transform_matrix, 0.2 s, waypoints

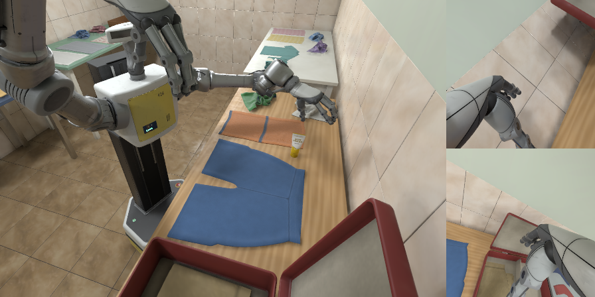R 614 -279 675, 0 0 -100, 100 0 0, 104, tips 9 -10 133, 25 112 135, 7 113 135, -11 113 131. L 728 288 344, 44 14 -88, -89 14 -43, 104, tips 9 10 133, 25 -112 135, 6 -113 135, -11 -113 131. Base. Camera 935 -513 834, -49 59 -64, 77 63 0
right matrix: 0.000 1.000 -0.003 0.614 1.000 0.000 0.001 -0.279 0.001 -0.003 -1.000 0.675; gripper: 0.104; thumb: 0.009 -0.010 0.133; index: 0.025 0.112 0.135; middle: 0.007 0.113 0.135; ring: -0.011 0.113 0.131
left matrix: -0.062 -0.894 0.443 0.728 -0.980 0.139 0.144 0.288 -0.190 -0.425 -0.885 0.344; gripper: 0.104; thumb: 0.009 0.010 0.133; index: 0.025 -0.112 0.135; middle: 0.006 -0.113 0.135; ring: -0.011 -0.113 0.131
base: 0.000 0.000 0.000

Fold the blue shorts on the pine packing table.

right matrix: 0.000 1.000 -0.002 0.614 1.000 0.000 0.001 -0.279 0.001 -0.002 -1.000 0.675
left matrix: 0.066 -0.975 0.210 0.698 -0.996 -0.051 0.075 0.303 -0.062 -0.214 -0.975 0.278
